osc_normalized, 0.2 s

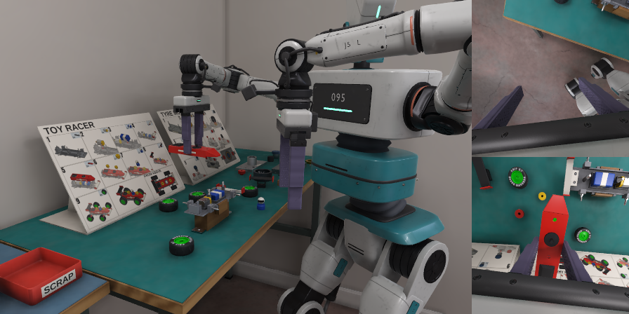R 422 -339 168, 0 0 -100, 86 50 0, 47. L 420 152 169, 0 0 -100, -50 -87 0, 120. Base. Camera 843 677 392, -48 -85 -22, -87 49 1

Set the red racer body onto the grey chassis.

[-0.004, -0.005, 0.000, 0.000, 0.000, 0.000, 0.35, 0.000, 0.000, 0.000, 0.000, 0.000, 0.000, -0.88, 0.000, 0.000, 0.034]
